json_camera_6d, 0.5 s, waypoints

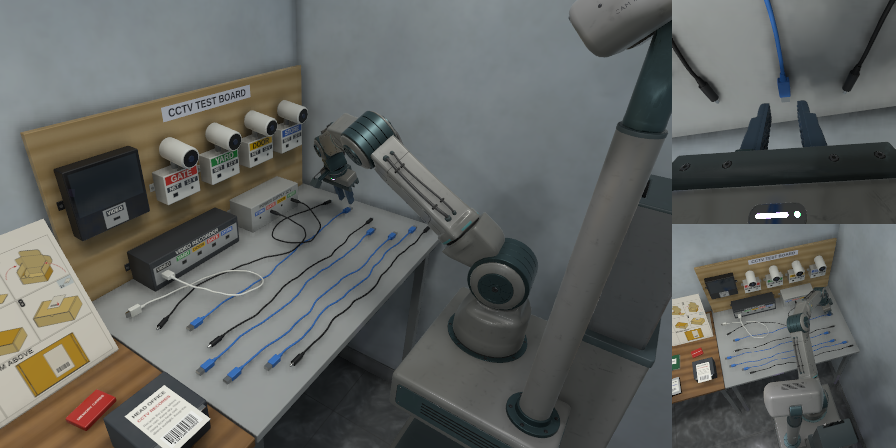R 33 -84 1453, 24 64 73, -76 -35 55, 28. Base. Camera 717, 3 -86 -51
{"arm": {"position": [0.033, -0.084, 1.453], "rotation": [-0.606, 0.687, -0.400, -0.759, -0.350, 0.549], "gripper": 0.028}, "base": [0.000, 0.000, 0.000]}

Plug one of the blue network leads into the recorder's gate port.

{"arm": {"position": [0.031, -0.050, 1.476], "rotation": [-0.567, 0.755, -0.330, -0.770, -0.343, 0.538], "gripper": 0.025}, "base": [0.000, 0.000, 0.001]}
